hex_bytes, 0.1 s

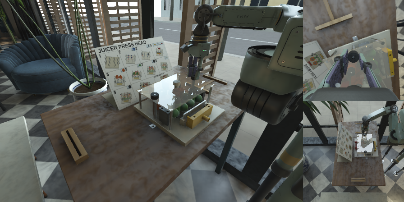R 201 278 660, 0 100 0, 36 0 -93, 29. Base. Camera 422, -1 54 84, 100 1 0

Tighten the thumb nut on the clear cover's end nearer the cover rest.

8008008008017FFA9CD51800800800
